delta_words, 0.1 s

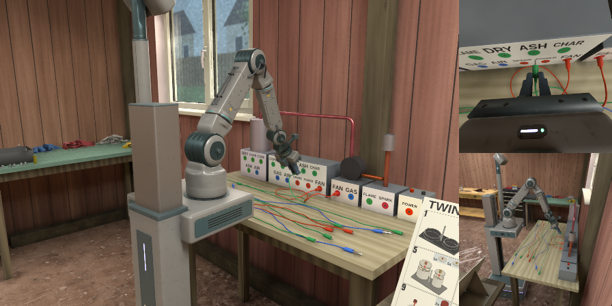R 299 411 1604, 45 81 37, 64 -1 -77, 12. Base. Camera 522, 0 19 98, 100 2 0

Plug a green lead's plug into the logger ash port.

R right 11 away 9 tipaway 0 close 4 B500500500
